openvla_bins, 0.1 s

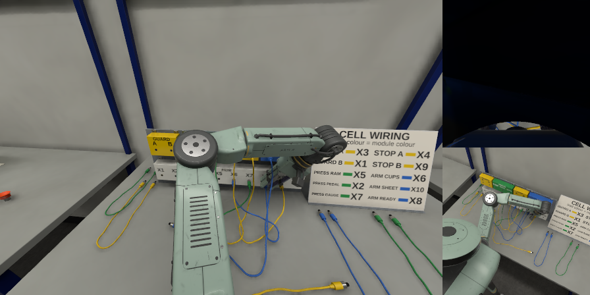R 183 138 567, -46 63 62, 86 48 15, 30. Base. Camera 481, 0 -89 -46

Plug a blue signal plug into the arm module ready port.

132 125 123 132 135 129 64 128 128 128
